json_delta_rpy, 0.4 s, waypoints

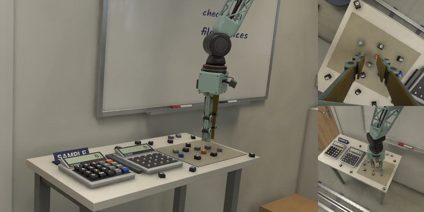R 600 -373 877, -2 0 -100, 93 38 -2, 37. Base. Camera 1763 560 1248, -68 -71 -19, -73 68 8

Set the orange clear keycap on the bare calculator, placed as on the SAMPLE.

{"arm": {"position": {"x": 24.0, "y": 6.1, "z": -19.4}, "rotation": {"roll": 0.3, "pitch": -1.4, "yaw": 5.4}}}
